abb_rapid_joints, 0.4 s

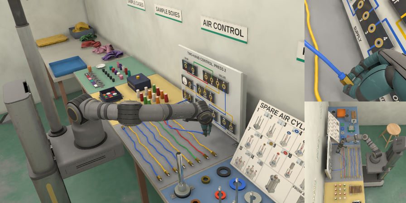R joints 66 79 67 75 -43 44 -51, 565 -158 55, -2 0 -100, 78 62 -2, 7, tips 13 29 104, 18 50 106, 4 47 104. Torso joints 580. Base. Camera -79 -1129 881, 33 82 -48, 89 -43 -12
MoveAbsJ [65.6,79.3,66.8,74.8,-43.3,44.3,-50.7], vmax, fine, tool0;
g_MoveTo 6.7;
Set_thumb [12.9,29.0,103.6];
Set_index [17.9,49.8,105.8];
Set_middle [4.0,46.7,104.0];
Set_torso [580.2];
Set_base [0.0,0.0,0.0];

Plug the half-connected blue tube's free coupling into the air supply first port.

MoveAbsJ [65.5,80.2,65.3,70.9,-42.2,44.3,-48.9], vmax, fine, tool0;
g_MoveTo 0.0;
Set_thumb [15.5,40.1,99.8];
Set_index [17.1,40.5,102.5];
Set_middle [4.1,44.5,103.0];
Set_base [-0.1,0.0,0.0];
